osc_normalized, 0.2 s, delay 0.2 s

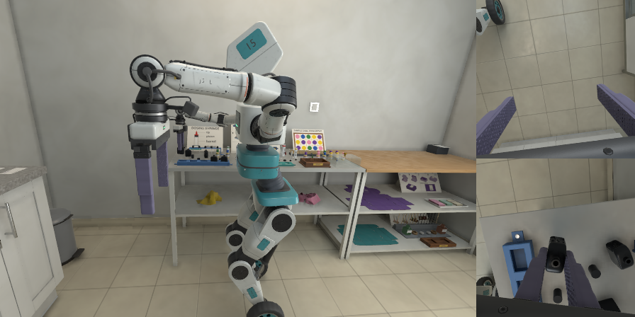R 491 -456 96, 1 -1 -100, -27 -96 0, 26. L 386 600 244, 0 0 -100, 0 100 0, 128. Base. Camera 254 1079 469, -11 -96 -28, -99 10 4

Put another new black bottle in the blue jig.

[-0.054, 0.171, 0.012, 0.001, -0.001, 0.140, 1.00, 0.000, 0.000, 0.000, 0.000, 0.000, 0.000, -1.00, 0.000, 0.000, 0.000]
